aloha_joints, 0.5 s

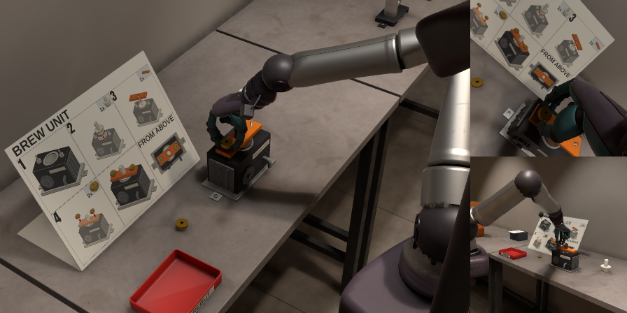R joints 48 55 73 99 -70 35 22, 603 65 139, 0 0 -100, 89 45 0, 25, tips 15 26 125, 24 66 126, 6 67 125, -10 40 66, -21 39 59. Torso joints 699. Base. Camera -381 792 1167, 60 -45 -66, -61 -79 0
[0.830, 0.962, 1.266, 1.731, -1.226, 0.608, 0.391, 0.27, 0.015, 0.026, 0.125, 0.024, 0.066, 0.126, 0.006, 0.067, 0.125, -0.010, 0.040, 0.066, -0.021, 0.039, 0.059, 0.699, 0.000, 0.000, 0.000]

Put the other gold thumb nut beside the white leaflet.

[0.829, 0.963, 1.265, 1.730, -1.226, 0.608, 0.391, 0.04, 0.016, 0.040, 0.121, 0.023, 0.057, 0.124, 0.006, 0.058, 0.123, -0.010, 0.040, 0.063, -0.021, 0.039, 0.056, 0.698, 0.000, 0.000, 0.000]
